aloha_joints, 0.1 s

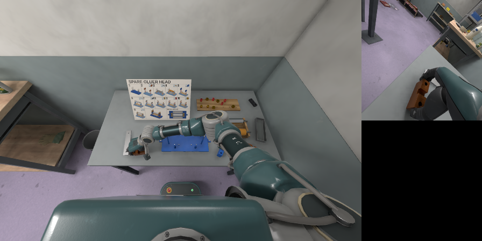R joints 54 -1 -108 74 69 -31 -18, 328 252 33, 0 0 -100, -15 99 0, 68, tips 15 7 125, 24 90 126, 7 90 125, -10 42 57, -22 42 51. Torso joints 866. Base. Head 0 60. Camera 121 0 771, 50 0 -86, 0 -100 0
[0.950, -0.023, -1.891, 1.300, 1.207, -0.544, -0.313, 0.71, 0.015, 0.007, 0.125, 0.024, 0.090, 0.126, 0.007, 0.090, 0.125, -0.010, 0.042, 0.057, -0.022, 0.042, 0.051, 0.866, 0.000, 0.000, 0.000, -0.001, 1.040]

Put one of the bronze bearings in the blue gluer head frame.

[0.952, -0.019, -1.890, 1.312, 1.188, -0.547, -0.291, 0.55, 0.018, 0.051, 0.115, 0.022, 0.067, 0.124, 0.006, 0.067, 0.121, -0.011, 0.042, 0.057, -0.021, 0.041, 0.052, 0.866, 0.000, 0.000, 0.000, -0.002, 1.040]
